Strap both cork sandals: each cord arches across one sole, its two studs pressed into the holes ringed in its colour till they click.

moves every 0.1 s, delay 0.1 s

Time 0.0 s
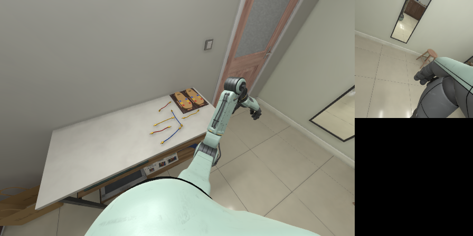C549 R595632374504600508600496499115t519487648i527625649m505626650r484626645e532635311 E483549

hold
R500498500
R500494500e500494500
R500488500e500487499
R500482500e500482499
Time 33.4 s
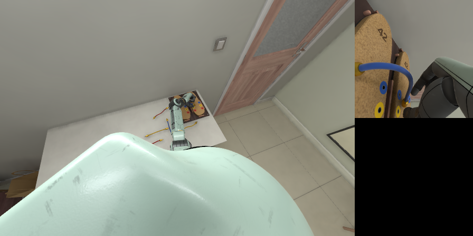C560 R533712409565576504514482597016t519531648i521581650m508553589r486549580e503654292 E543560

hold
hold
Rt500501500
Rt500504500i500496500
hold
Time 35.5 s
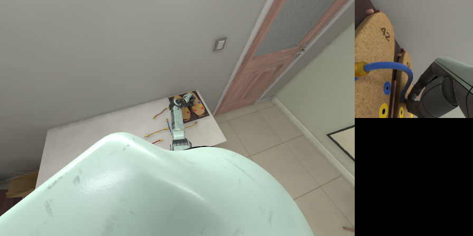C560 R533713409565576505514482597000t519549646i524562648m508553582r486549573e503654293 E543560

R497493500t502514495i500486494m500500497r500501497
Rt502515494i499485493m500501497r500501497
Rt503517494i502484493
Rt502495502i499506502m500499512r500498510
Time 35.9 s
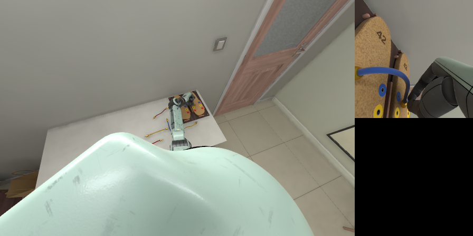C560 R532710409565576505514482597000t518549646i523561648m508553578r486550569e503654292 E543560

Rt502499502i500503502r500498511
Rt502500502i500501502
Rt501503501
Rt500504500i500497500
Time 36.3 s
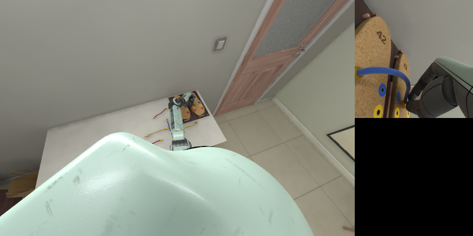C560 R532710409565576505514482597000t519547648i522565650m508552589r486548579e503654292 E543560

Rt500501500i499500500
Rt500492500i499508501
Rt500486500i498515500
Rt500485500i498517500
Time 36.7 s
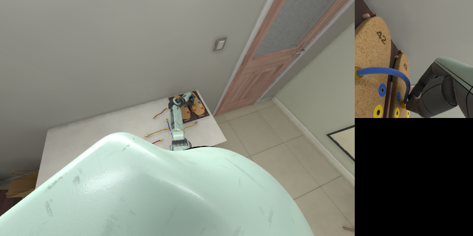C560 R532710409565576505514482597000t519546649i522566651m508552589r486549579e503654292 E543560

Ri499509499
hold
hold
hold
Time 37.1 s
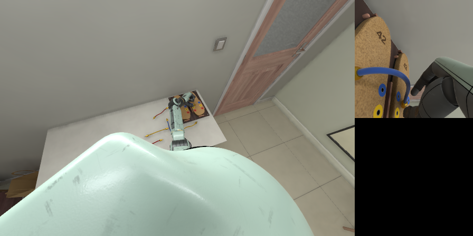C560 R532710409565576505514482597015t519532649i520580650m508552590r486549579e503654292 E543560

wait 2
R501495498
R503487497
R504484496
R503484495
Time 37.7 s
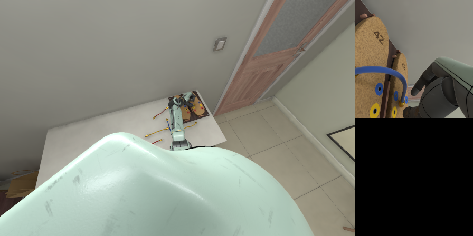C560 R533707409565576505514482597016t519532649i520580650m508552590r486549579e503655291 E543560

R502489497
R501496499
R501500500500501500500
hold
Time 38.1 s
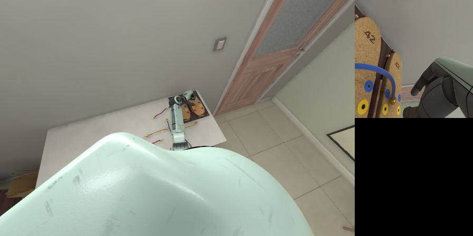C560 R534703408565576505514482597016t519532649i520580650m508552590r486549579e504656289 E543560

hold
R500507501500497500500
R500517503500492501500
R501521504500492501500
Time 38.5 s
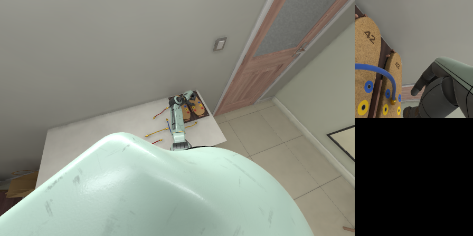C560 R534704408565576506513482597016t519532649i520580650m508552590r486549579e504656289 E543560

R501520504501495501500
R501517503500497501500
R502512502
R502505501
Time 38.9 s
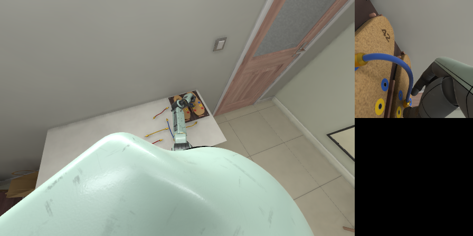C560 R534713410563577511505482598016t519532649i520580650m508552590r486549579e505656289 E543560

R501501500
hold
Rt500505500i500497500
Rt500507500i500495500
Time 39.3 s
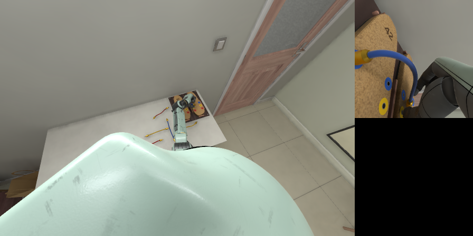C560 R534714410563577511505482598015t519532649i520580650m508552590r486549579e505656289 E543560

Rt500507500i500494500
Rt500506500i501494500
Rt500506500i501494500
Rt500506500i501494500
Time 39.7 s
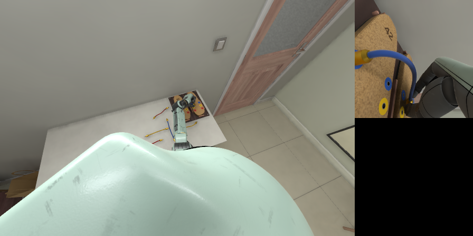C560 R535714410563577511505482598003t519540649i521573650m508552590r486549579e505656289 E543560

Rt500502499i500498499
Rt501510496i501490496m500500498r500500499
Rt502519493i503481493m500499496r500500496
Rt503525491i504477491
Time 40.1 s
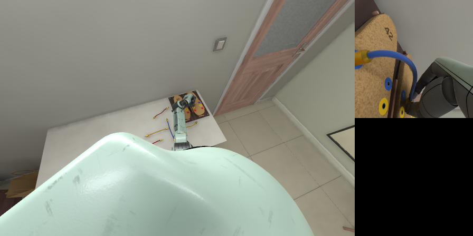C560 R535714410563577511505482598000t519542649i521570650m508552588r486549579e505656289 E543560

R500499500m500500496r500500496
R499497500m500500496r500500497
R497494500m500500496r500500497
R496490500t503519493i503482493m500500496r500501497
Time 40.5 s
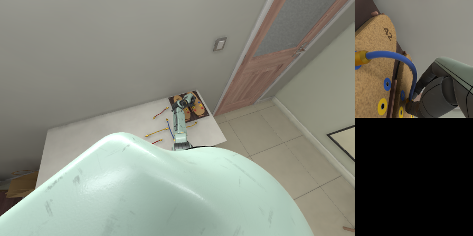C560 R534713410563577511505482598000t519543648i521570650m508552583r486549574e505656289 E543560

R496489499t502512496i502489496m500500496r500501497
Rt502510497i502490497m500500496r500501497
Rm500500497r500501497
Rm500501498
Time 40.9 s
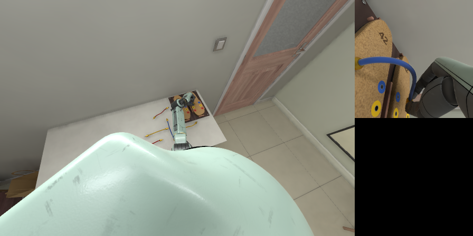C560 R533710410563577511505482598000t519543649i522570650m508552578r486550570e505656288 E543560

Rm500501498r500501498
R500499500501501502500
R500496500502502509500
R500494499502502517500
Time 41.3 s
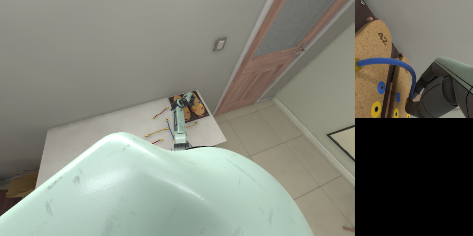C560 R533710410561579511506481598000t519543649i522571650m508553576r486551567e505656288 E543560

R500494499503503523500
R498494498504505526500t502512496i501488496m500501500r500501500
R494493497504505528500t502513496i501487496
R490494497504504528500
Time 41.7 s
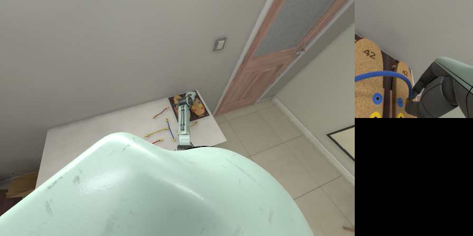C560 R530708409530595513519481596000t519543648i521571650m508554576r486552567e508657286 E543560

R487497496503505528500t503516495i503484495
R486500495503505528500i503483494
R485502495503505527500t503518494i503482493
R487504495502505524500t503517494i503483494
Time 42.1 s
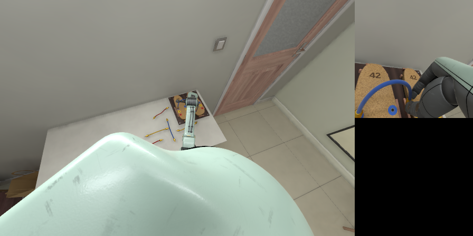C560 R523707408489598518533487594000t519543649i522570650m508554576r486552567e512659283 E543560

R491506496502503519500t502513496i502487496
R495507497502502513500t502510497i501490497
R499504499
R500501500500500502500
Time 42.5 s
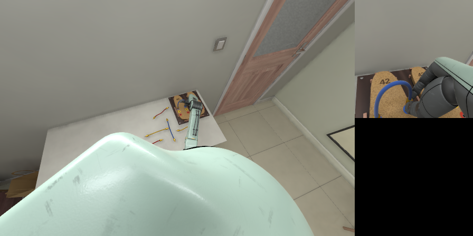C560 R518709406466592521540493592000t519543649i521570650m508554576r486552567e514659280 E543560

hold
hold
R501504500498500500500t502512497i502488496
R501508499497500501500t502512496
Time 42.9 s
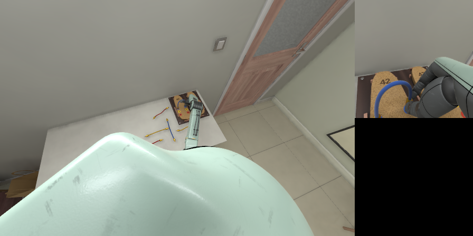C560 R518709406465591521539494592000t519543649i521570650m508554576r486552567e514659280 E543560

R501508499t502513496
R501506499
R500505500
R500505500t502514496i502486495
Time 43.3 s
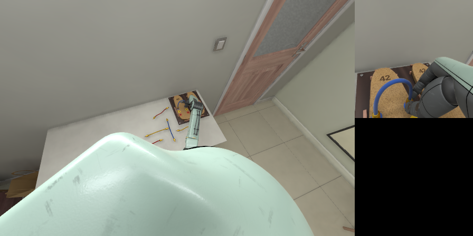C560 R519712406464592519540496592000t520543649i521570650m508554576r486552567e515659282 E543560

Rt503517494i503483493
R500503500t503520493i504481492
Rt503523491i504478491
Rt503525490i504476490
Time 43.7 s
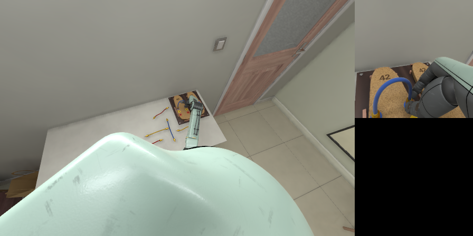C560 R519713406464592519540496592000t520543648i523570650m508554576r486552567e515659282 E543560

Rt504528489i504473488
R499505500t504527489
R499509499
R499512499
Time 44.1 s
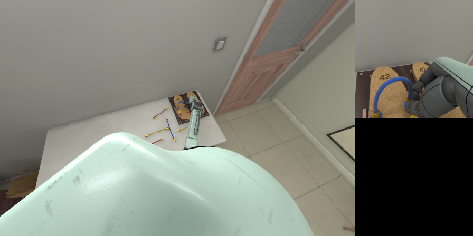C560 R519714406464591519540496592000t520544648i523570650m508554576r486552567e515659282 E543560

R499513499
hold
hold
R498510500
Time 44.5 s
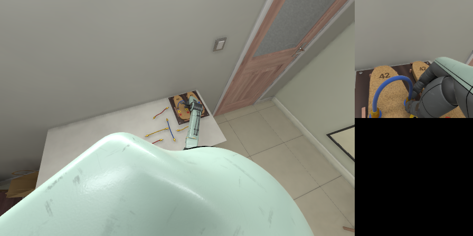C560 R519715407464591520540496592000t520544648i522570650m508554576r486552567e515659283 E543560

hold
Rt503520493i503479492
R499505500t501507498i501493498
R499501500t500499500i500501500
R499501500
R501499499
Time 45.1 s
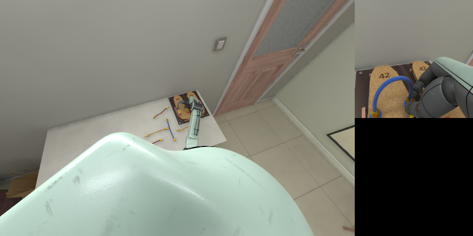C560 R519715406464592519540496592001t520542648i523571650m508554576r486552567e515659282 E543560

R510491497500499499500t501500500i500500499
R516484492500499496500t500497500i499502500
R504487479500497491500t500493500i499506500m500499504r500498503
R484494467500494487500m500500505r500497507
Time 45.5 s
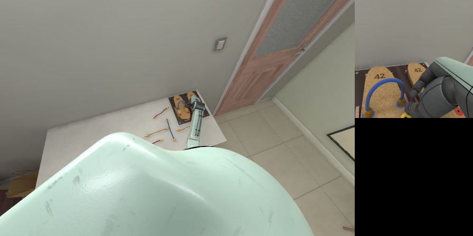C560 R523711403468593518538495592004t520541648i522573650m508554576r486552567e516659280 E543560

R466498463499493485500i499503500m500499505r500497508
R457500465499494484500t500498500m500497506r500499507
R457501467499493482500m500498506r500500505
R460502468499491480500
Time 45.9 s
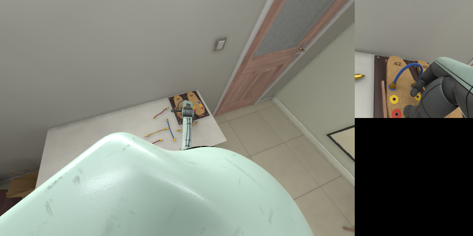C560 R510710388490598516527488595010t520535648i521577650m508551584r486548577e509664265 E543560

R463503470499491479500m500500503r500500502
R465503471499491479500m499500503
R467502473498490478500m499501502
R469503475498490478500m500501502
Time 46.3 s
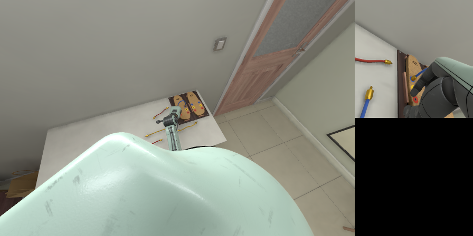C560 R495711374520597515509483598010t520535648i521577650m508551588r486549579e506666253 E543560

R471503477498491478500m500501501
R472504477498491477500m500501501
R473503478498491477500
R474503478497492477500
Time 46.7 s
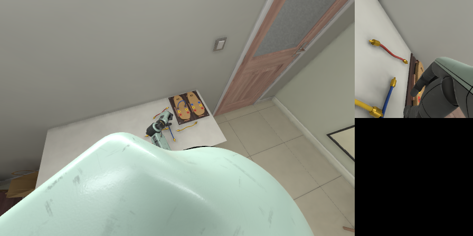C560 R483711363551584519489485598011t520535648i521577650m508552589r486549579e505666249 E543560

R476503480497492478500
R479504482498492479500
R483504485498494483500
R488502489498496487500
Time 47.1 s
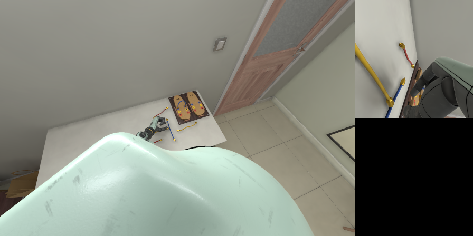C560 R474712355573563524473494596011t520535648i521577650m508552590r486549579e502666250 E543560

R494501495499498493500
hold
hold
hold
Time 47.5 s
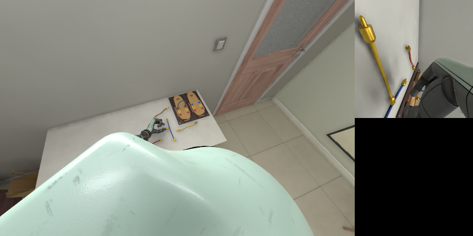C560 R472712353578557526471498596011t520535648i521577650m508552590r486549579e500666251 E543560

R501512501500502500500
R502524502500503499500
R504525503500502498500
R505520503500501499500
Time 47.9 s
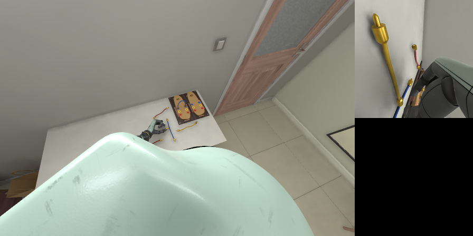C560 R473718354580556523473498596011t520535648i521577650m508552590r486549579e499665253 E543560

R505514501
R504509501
hold
R501501500
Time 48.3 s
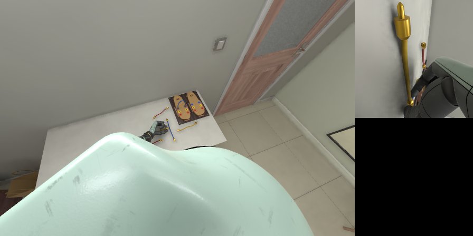C560 R475724355580555523474498597011t519535648i521577650m508552590r486549579e497665255 E543560

hold
Rt500504500i500496500
hold
hold
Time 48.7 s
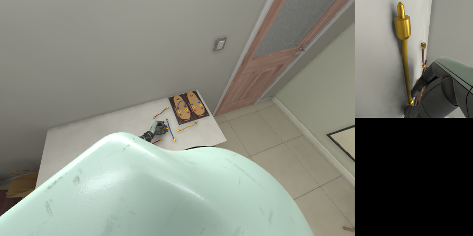C560 R475724355580555523474498596009t519536648i521576650m508552590r486549579e498665254 E543560

Rt501503500i501495500
Rt501503500i501494500
Ri501494500
Rt500503500i501492499
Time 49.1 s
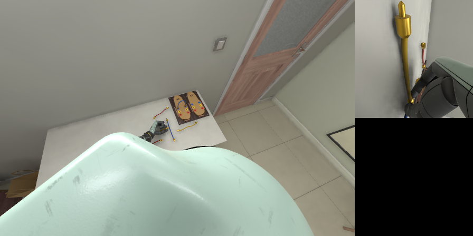C560 R475724355580555523474498596004t520540648i521574651m508553590r486549579e498665254 E543560

Rt500503500i501492499
Rt500502499i501493498
Rt501511497i503485495m500500497r500500498
Rt502520493i504477491m500499496r500500496
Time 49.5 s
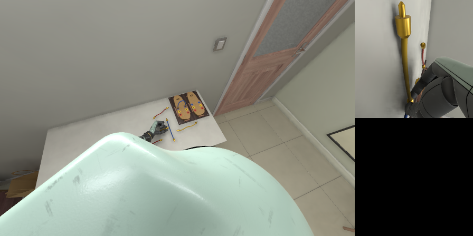C560 R475724355580555523474498596002t519541648i521571651m508553590r486549579e498665254 E543560

Rt503523492i505475490m500500496
R500499499t503523492i505474490m500500496r500500497
R500496499t503522492i503474489m500500496r500500497
R500496497m500500496r500500497
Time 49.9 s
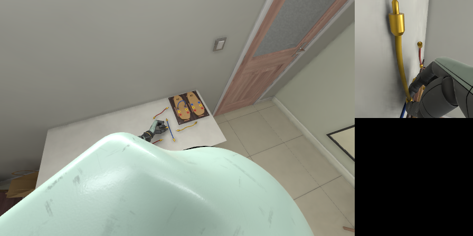C560 R475721356580555524474496596000t516544648i533566651m508552584r486549575e497665255 E543560

R500495497t508518493i491483492m500500496r500501497
R499492500t505508497i495495498m500500496r500501497
Ri496493497m500500496r500501497
Rt506488506i495510504m500500510r500499508
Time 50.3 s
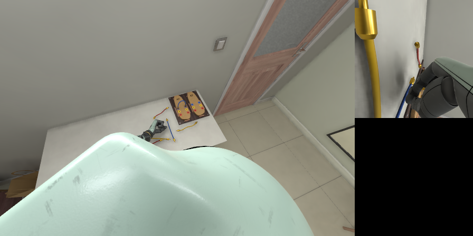C560 R475719354580555523474498596000t513557643i527554646m508552579r486550571e499665253 E543560

Rt506491506i496508504
R500500501t507494505r500499508
R500500500t508494503
Rt509497502i499502501m500500498r500500498
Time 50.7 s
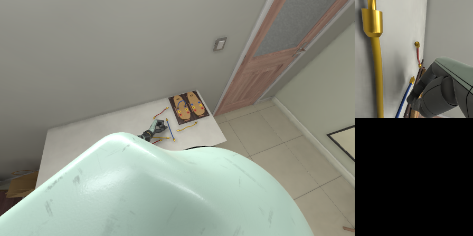C560 R475719354580555523474498596000t511555646i523558649m508552589r486548579e499665253 E543560

Ri500502501m500500496r500500496
R500500500t508496501
Ri501504501m500500496r500501497
Rt507495502i501505502m500500498
